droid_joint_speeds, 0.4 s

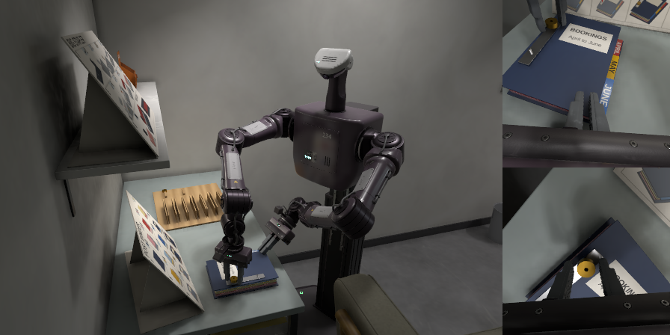R joints 89 2 -110 60 -72 8 126, 547 -3 55, 0 -1 -100, 42 -91 1, 34. L joints 70 13 -130 117 23 -89 -81, 369 -47 52, 78 -16 -61, -20 -98 0, 7. Torso joints 741. Base. Camera 1114 687 834, -63 -67 -40, -73 68 0

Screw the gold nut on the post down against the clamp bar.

[0.24, -0.08, -0.45, 0.15, 0.34, 0.36, -1.97, 0.69, 0.00, 0.00, -0.01, 0.01, 0.06, 0.00, -0.05, 0.92, -0.003, 0.000, 0.000, 0.000]
